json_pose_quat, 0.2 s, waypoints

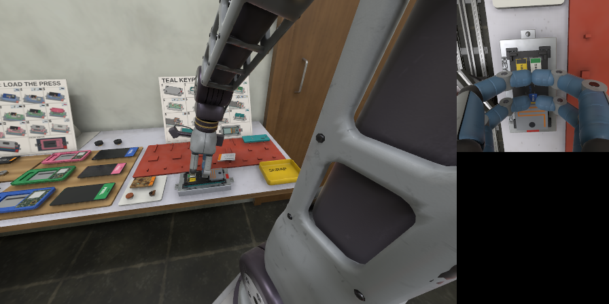R 648 -34 53, 13 20 -97, 84 -54 0, 0, tips 18 -7 130, 18 6 130, -18 11 131, -18 -11 131. Base. Head -41 34. Camera 313 132 368, 63 -54 -56, -66 -76 0
{"arm": {"position": [0.648, -0.034, 0.053], "rotation": [0.056, -0.872, -0.475, -0.104], "gripper": 0.000, "thumb": [0.018, -0.007, 0.130], "index": [0.018, 0.006, 0.130], "middle": [-0.018, 0.011, 0.131], "ring": [-0.018, -0.011, 0.131]}, "base": [0.000, 0.000, 0.000], "head": [-0.714, 0.592]}

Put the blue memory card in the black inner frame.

{"arm": {"position": [0.648, -0.025, 0.045], "rotation": [0.064, -0.863, -0.489, -0.106], "gripper": 0.001, "thumb": [0.018, -0.005, 0.130], "index": [0.018, 0.003, 0.129], "middle": [-0.018, 0.007, 0.129], "ring": [-0.018, -0.006, 0.129]}}
